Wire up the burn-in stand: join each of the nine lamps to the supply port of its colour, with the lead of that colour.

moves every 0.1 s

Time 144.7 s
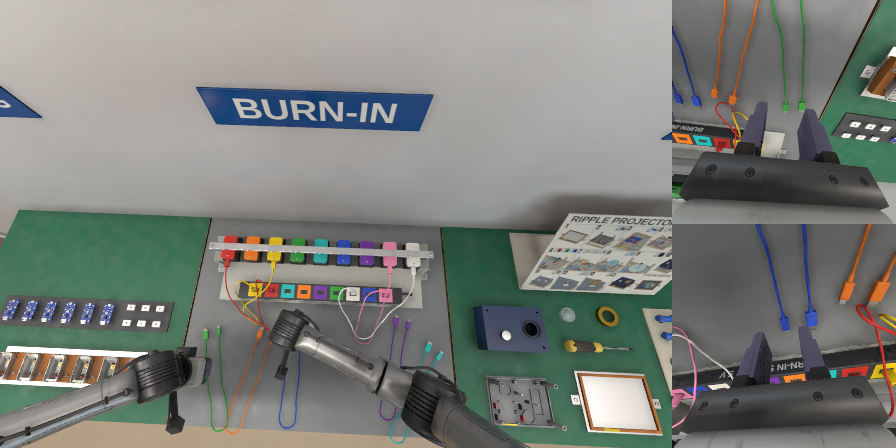C568 R473723253501600500400501508034e545659219 L414700233500600500400500505038e355606204 E500569

R500522500
R499512500
R500505500
hold
hold
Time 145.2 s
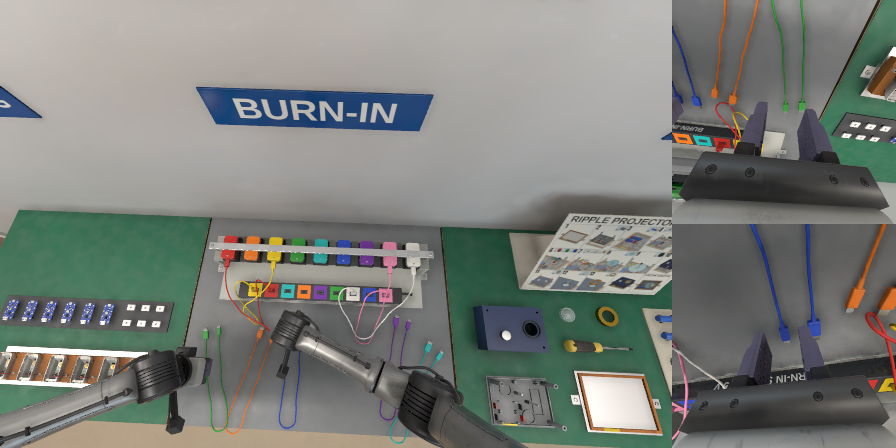C568 R472727253500600500400500508034e543659219 L414700233500600500400500505038e355606204 E500569

hold
R501506500500498500488
R501513500500497501500
R501516500500497501500e498499506
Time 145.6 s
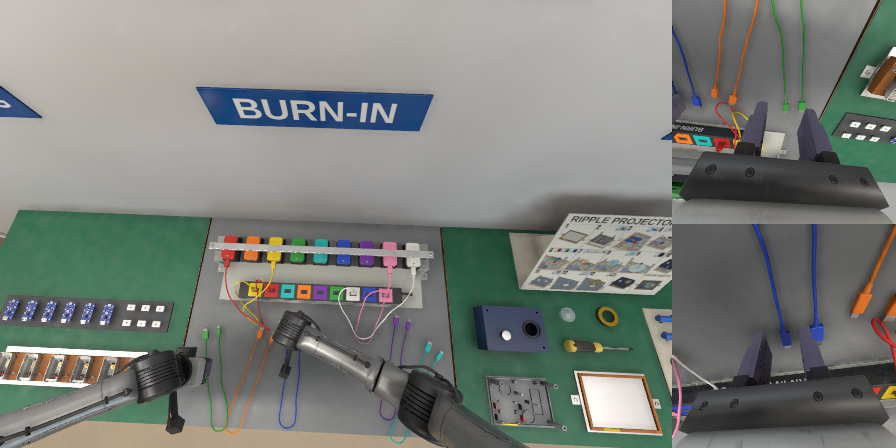C568 R473730253500600500400500506033e543659220 L414700233500600500400500505038e355606204 E500569

R500515500500498500500
R500513501
R500510499
R500505499
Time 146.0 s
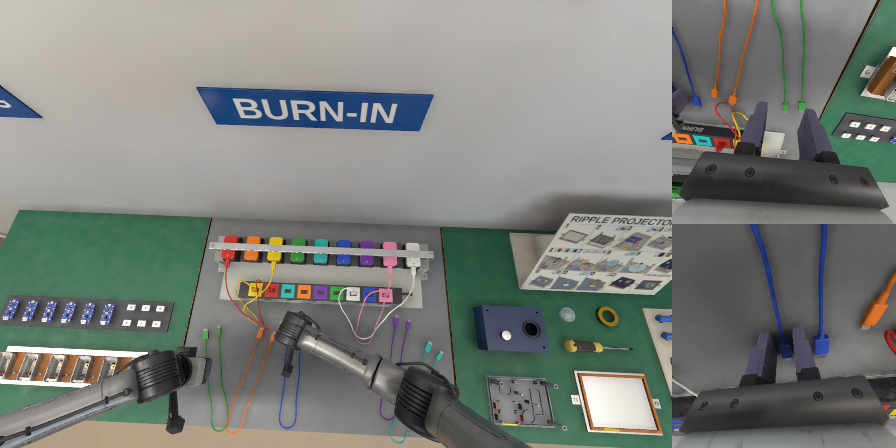C568 R473735253500600500400500504022e541658221 L414700233500600500400500505038e355606204 E500569

hold
hold
R500500500500500500478
R500500500
hold
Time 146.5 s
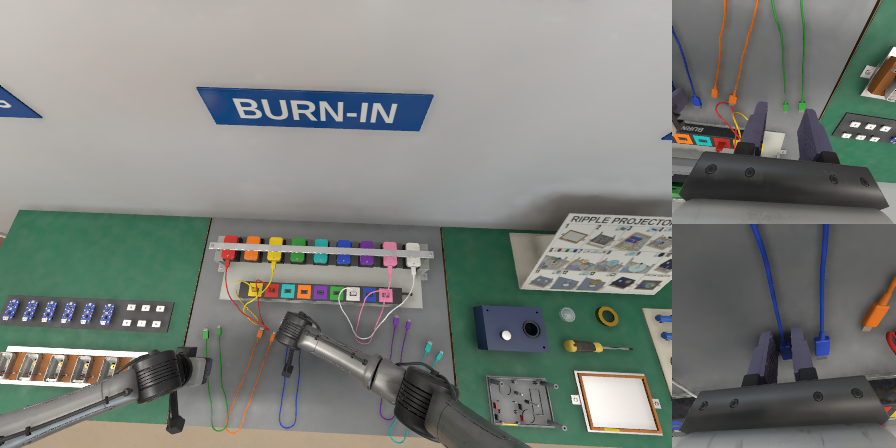C568 R473736253500600500400500504014e541658221 L414700233500600500400500505038e355606204 E500569

hold
hold
hold
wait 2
R500491497 L514504506
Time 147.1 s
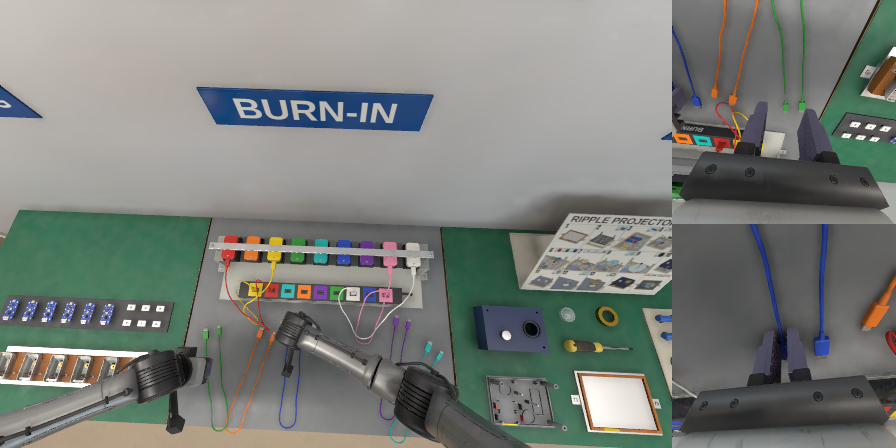C568 R473735253500600500400500504011e541658221 L414701233500600500400500505038e355606204 E500569

R500480494 L529508513501499500500
R502468492 L544512518502499500500
R504460494 L548513520502499500500
R509456500e519503498 L550514521502499500500
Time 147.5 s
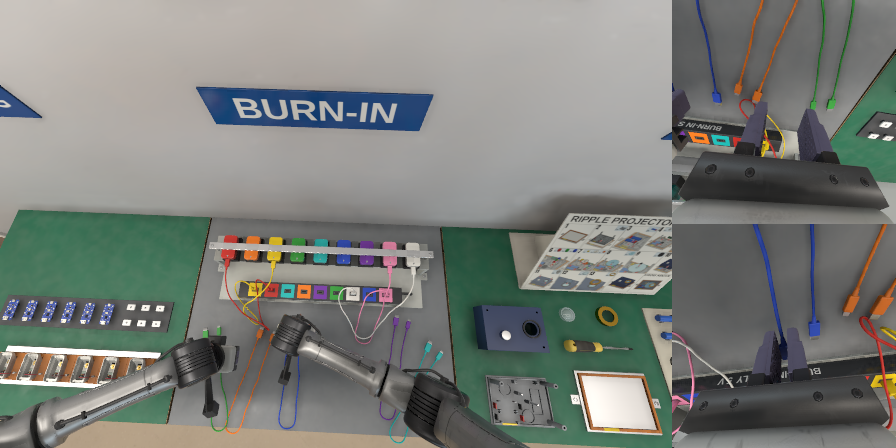C568 R473721251500600500400500504011e546659218 L431705240500600502400500503038e364621205 E500569

R519459506e525502503 L549514523503499500500
R532467514 L550514523
R542475519 L550514522502499500500
R549480524 L548515520502499500500
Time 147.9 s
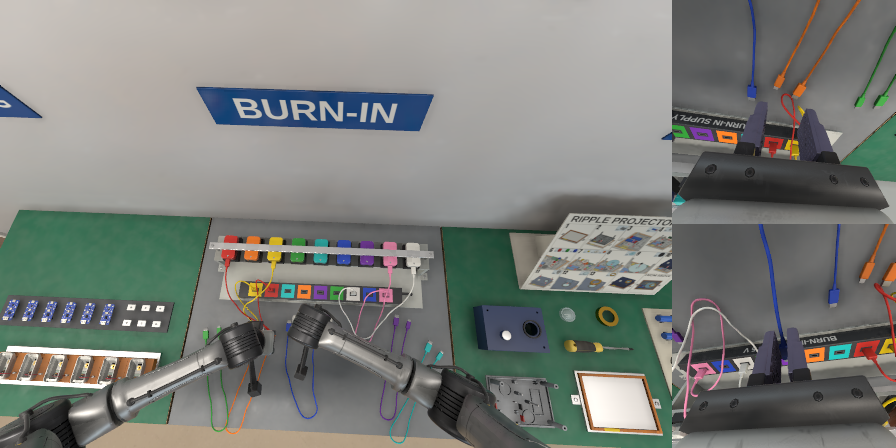C568 R487708256500600500400500504011e558660219 L451711249500600505400500502038e380639210 E500569

R549481524 L543517518502499500500e539527514
R544483521 L530523512e530519511
R535486517 L516528508
R520493509 L505529502
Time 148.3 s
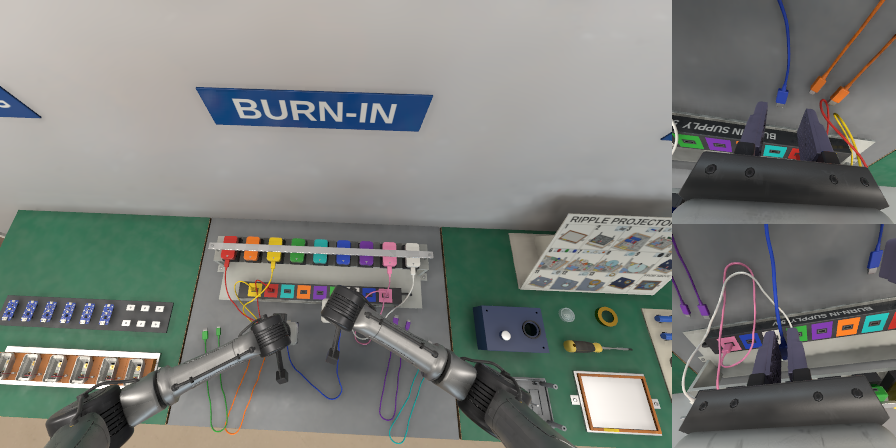C568 R504702264500600500400500504011e573658222 L463721254499600506400499501038e394648214 E500569

R507498503 L500525500501500499500
L498516499
hold
hold
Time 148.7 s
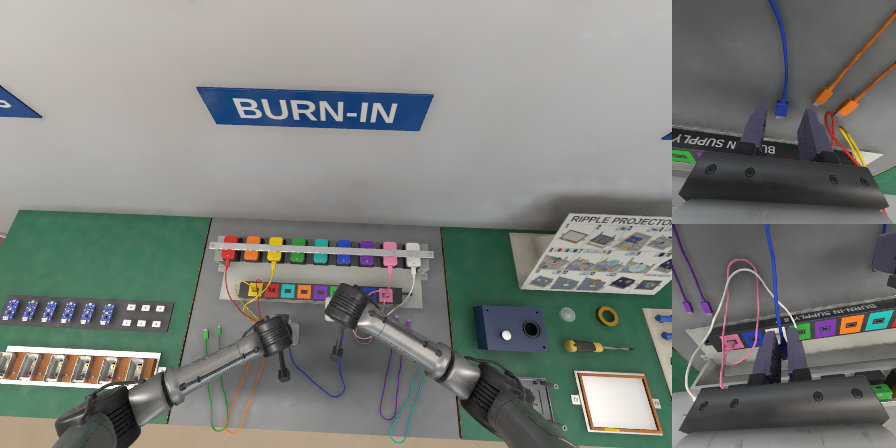C568 R504702265500600500400500504011e574658222 L462727254500600507400500501038e396649213 E500569

hold
L500506501500498501488
L501513502500497501500
L501516502500497500500
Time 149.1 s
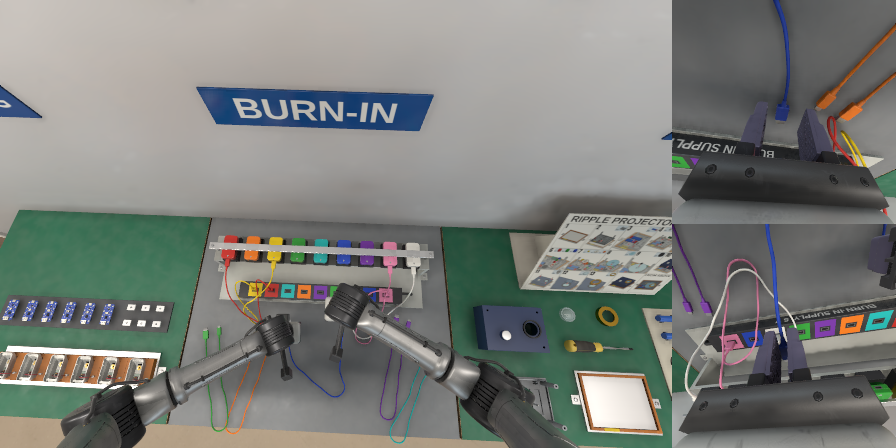C568 R504702265500600500400500504011e574658222 L463730254499600507400499499036e398650213 E500569

L500515501
L499513500
L500510500
hold
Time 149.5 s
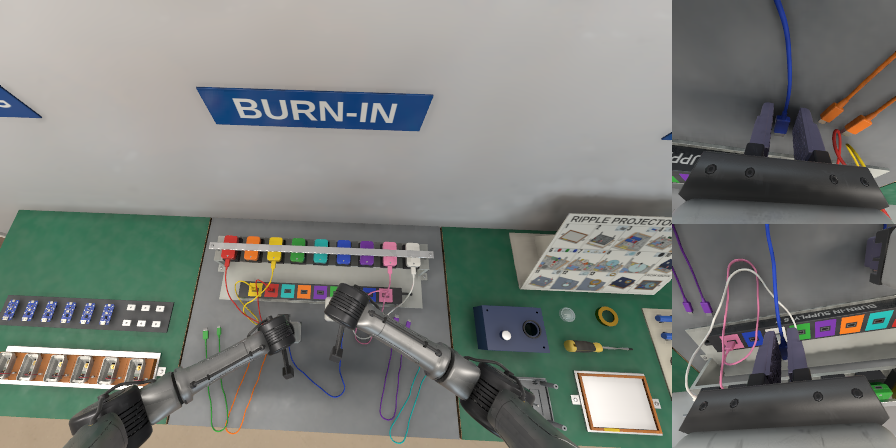C568 R504702265500600500400500504011e574658222 L462735254500600507400500498026e400652213 E500569

hold
L500500500
L500500500500500500474
hold
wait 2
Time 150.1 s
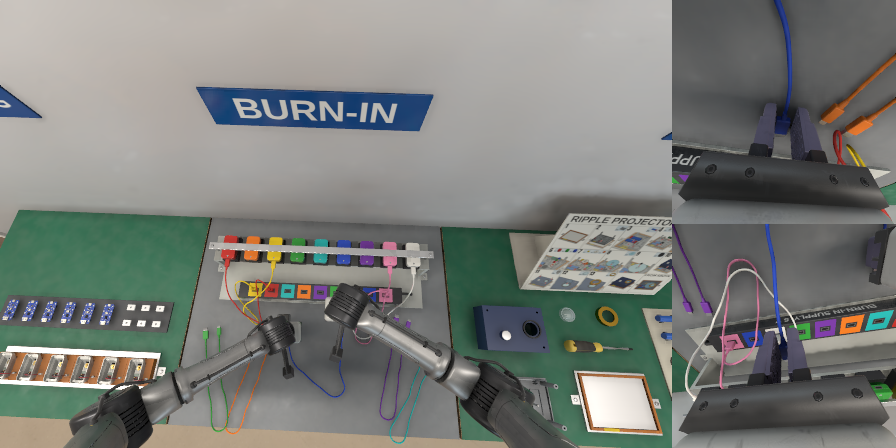C568 R504702265500600500400500504011e574658222 L462735254500600507400500498016e400652213 E500569

hold
hold
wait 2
R500497503 L500491497
R500495507 L500481495501503501500
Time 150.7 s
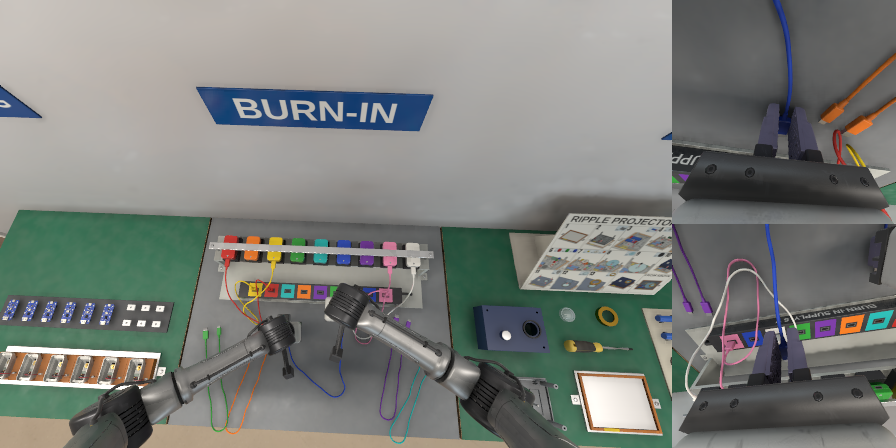C568 R504701265500600500400500504011e574658223 L463734254500600507400500498015e400651213 E500569

R500493510 L499470494504510502500e483491500
R500492511 L499463495508518503500e479488503
R501491511 L500459497511525504500e478487505
R501491511 L502459498512528506500e481488507
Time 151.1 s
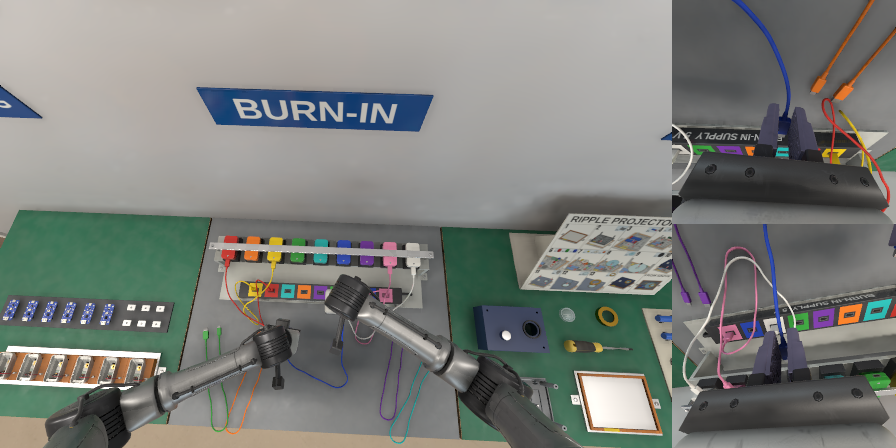C568 R504698269500600500400500504011e573657226 L462720252499598517402495520015e392647213 E500569

R501492511 L504465499513530508500e487492509
R502492511 L507472500513529510500e494495510
R509493509 L508477500513529512500e499498511
R519494507 L510479500513528513500e501499511
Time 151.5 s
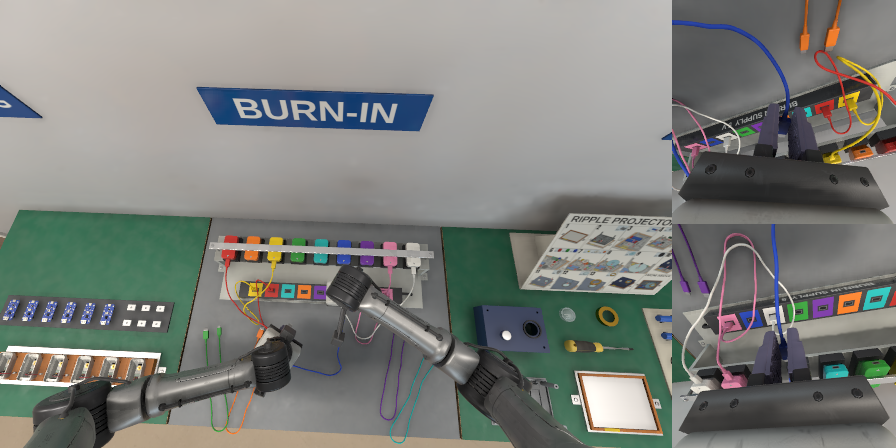C568 R506695273500600500400500504011e574656229 L465707251497593536420476555015e389645217 E500569

R532497504 L510480499513528513500e502500511
R542499502 L510479499513528513500e501499512
R548501500 L511480499513528513500
R548501500 L511482500513527514500
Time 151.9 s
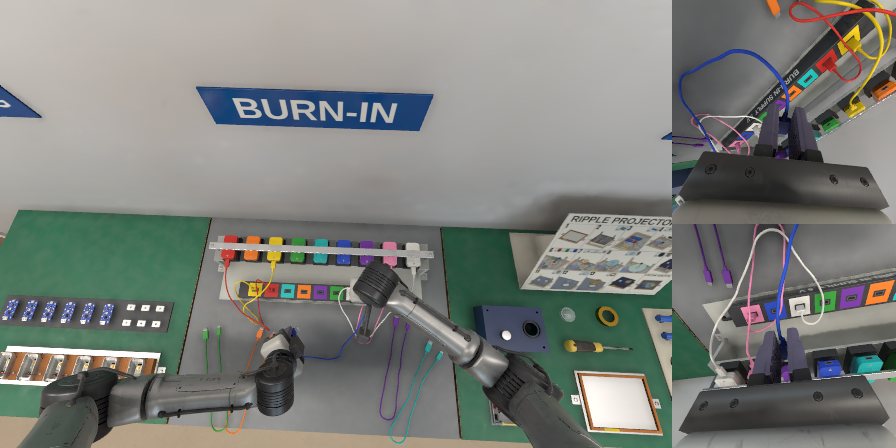C568 R521694275500600500400500504011e587654226 L469698251498584554453452574015e389644222 E500569

R543500500e538486491 L513485500513525517500
R536500499 L514488501513523520500
R522500500 L515490501513522522500
L515491501513521523500
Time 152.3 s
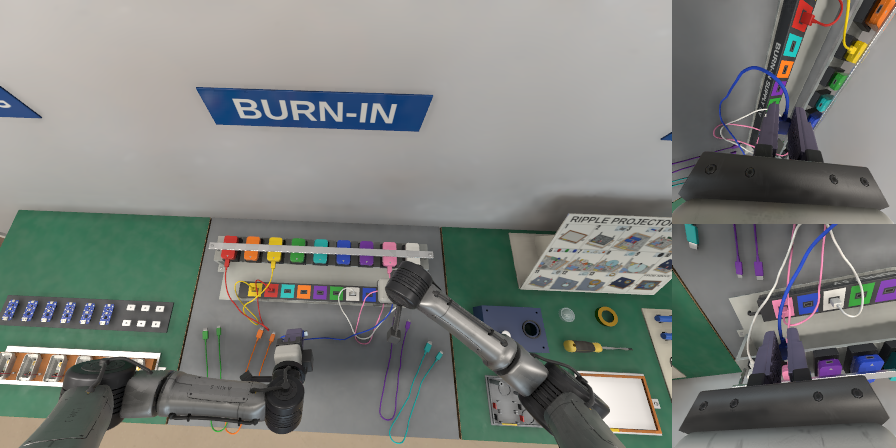C568 R536694274500600500400500504011e599649223 L474693251498572569495431572015e395646227 E500569

L514491501514520523500e522507518
R499500501 L515491502514520523500
L517491502514520523500
L517492501513519524500e515506502
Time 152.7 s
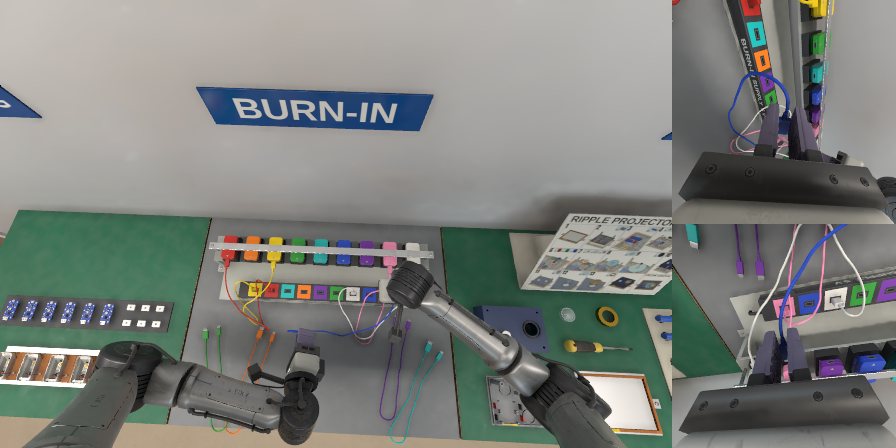C568 R536694275500600500400500504011e599649223 L481689252499557582538424553015e403648234 E500569

L515494501513517525500e511509486
L513496501513515526500e509511476
L511499502513512528500e510511476
L510501504513510529500e513510479
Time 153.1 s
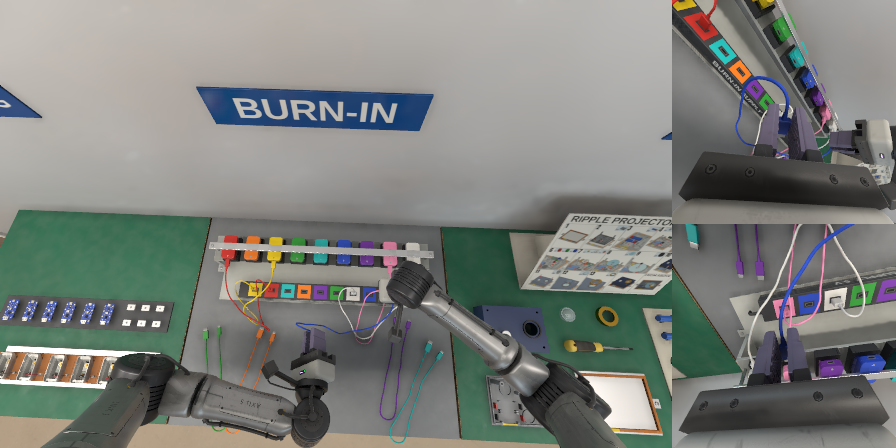C568 R536694275500600500400500504011e599649223 L486688253499540592573438528015e408652227 E500569

L510502504514509530500e514508487
L511501503514509529500e514506490
L511501502514509529500e513505492
L511501502513509529500
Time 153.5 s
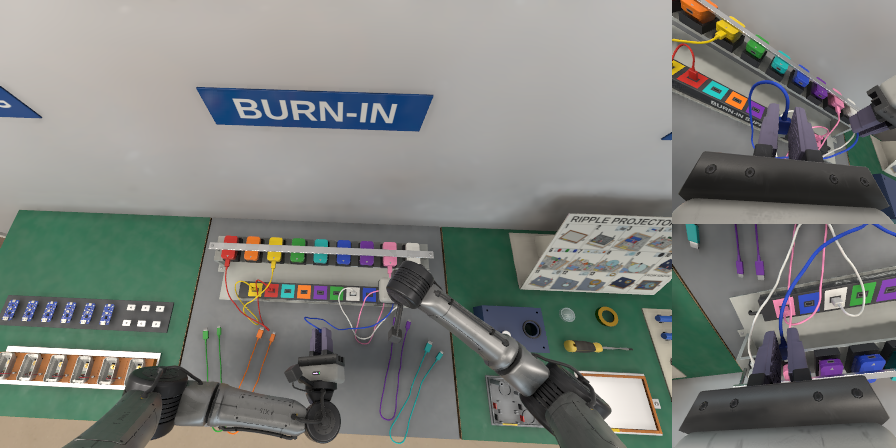C568 R536694275500600500400500504011e599649223 L491688254499521598595470507015e414655222 E500569

L509502502512508526500
L508501503510507521500
L505501502506504513500
hold
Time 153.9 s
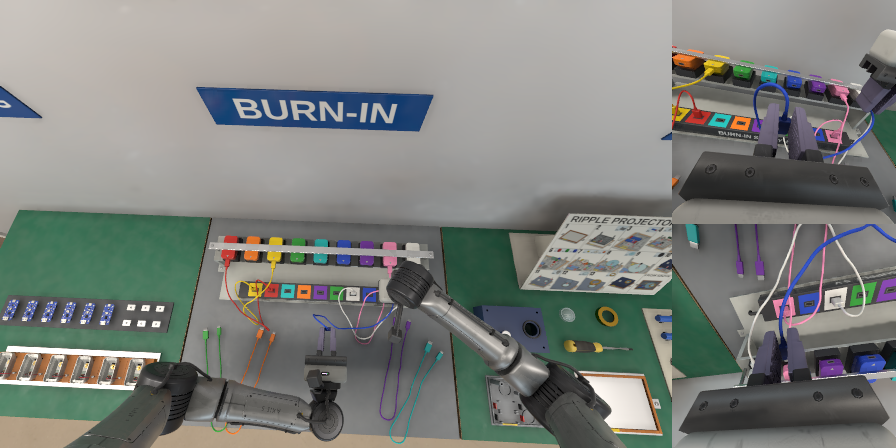C568 R536694275500600500400500504011e599649223 L494689255504507600600500496015e417656224 E500569

hold
hold
hold
hold
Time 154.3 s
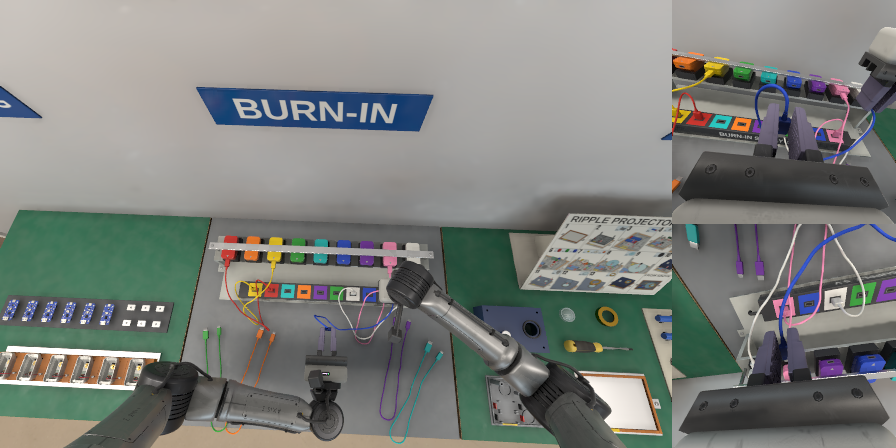C568 R536694275500600500400500504011e599649223 L494689255504507600600500496015e417656224 E500569

B500495500
B499482500
B498465500
B498452500
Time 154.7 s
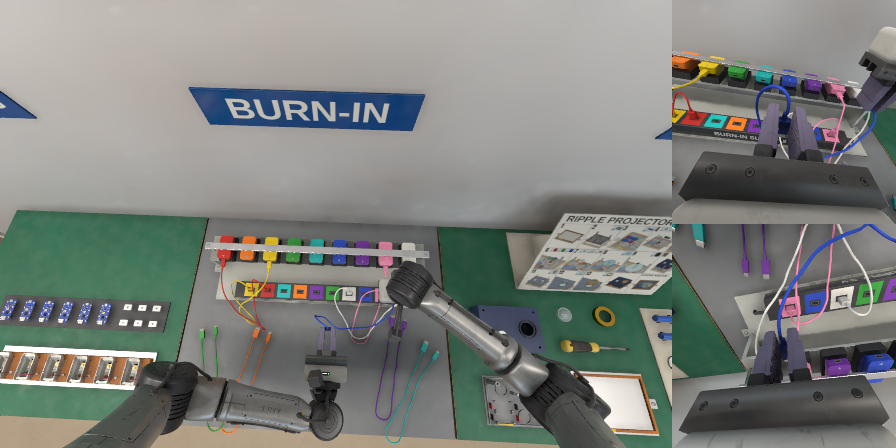C568 R535694275500600500400500504011e600649223 L493689255504507600600501496015e418656224 E500569

B498446500
B498449500
B498458500
B498474500
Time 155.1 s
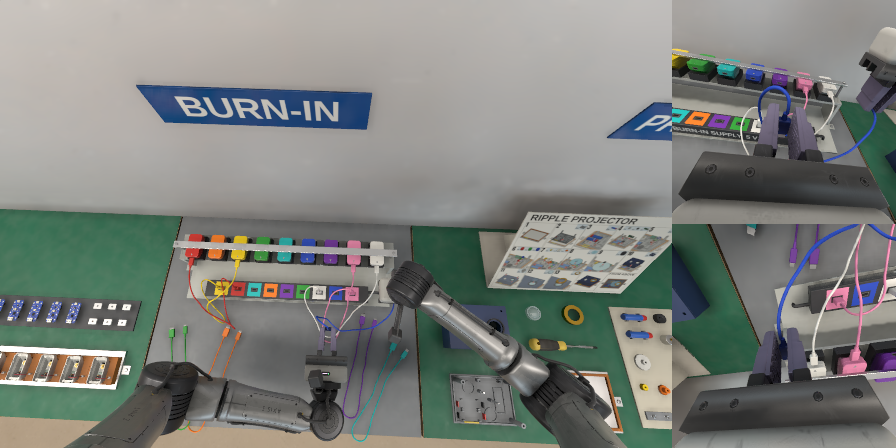C568 R537694275500600500400500504011e599649223 L494689255504507600600500496015e417656224 E500569

hold
hold
hold
hold
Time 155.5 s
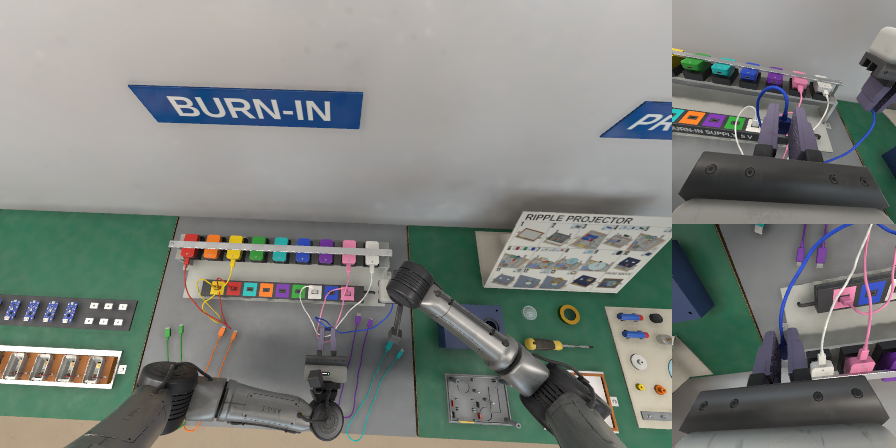C568 R536694275500600500400500504011e599649223 L493689255504507600600501496015e418656224 E500569

hold
hold
hold
R498503501 L500513509
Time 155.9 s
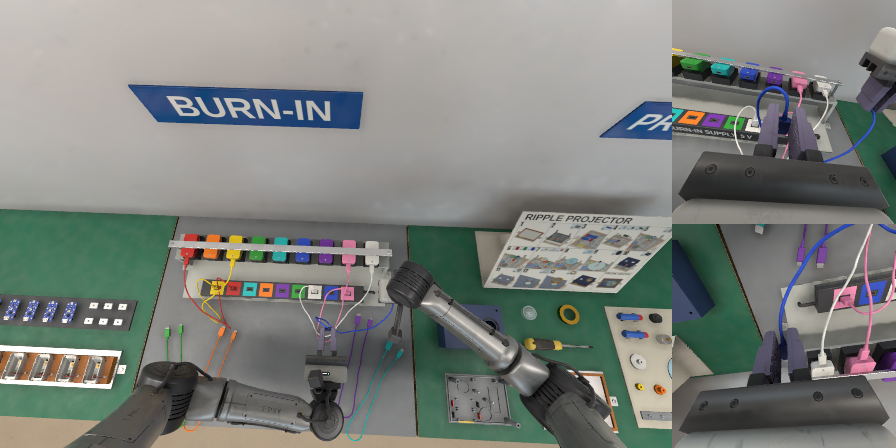C568 R536694275500600500400500504011e599649223 L494689255504507600600500496015e417656224 E500569

R496507501 L501528518500501500500
R493510503 L500538527
R492511503 L500541529500501500500
R493511502 L501540530
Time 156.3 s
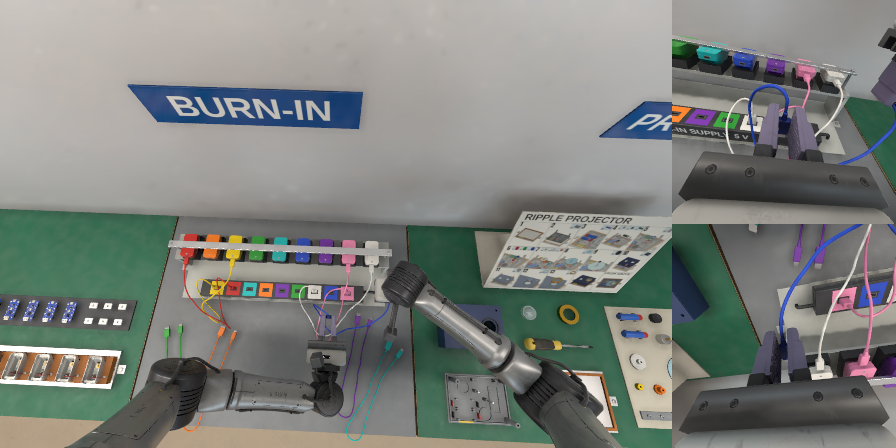C568 R534698275500600500400500504011e597650223 L494703264505506600600500495015e423657226 E500569

R494509502 L502534529
L502526528
L501518528e515499513
R500500500 L500510525e510497514
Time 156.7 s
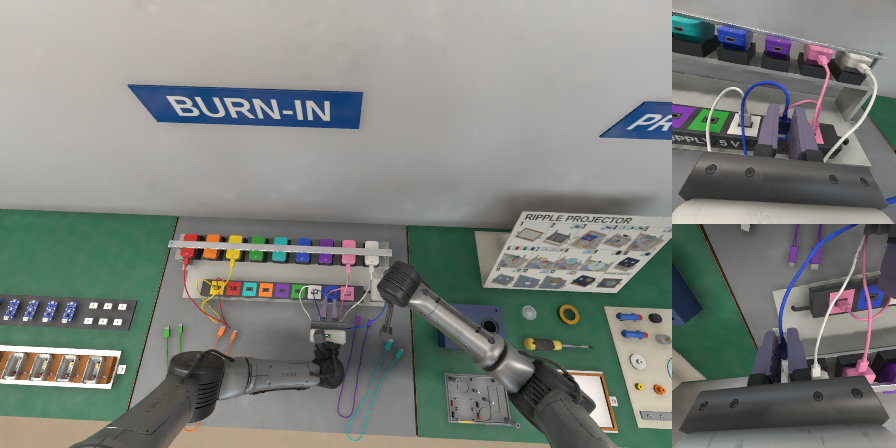C568 R532700276500600500400500504011e595651224 L494714276505506600600500495015e431657230 E500569

L501504521
L500501512
hold
hold
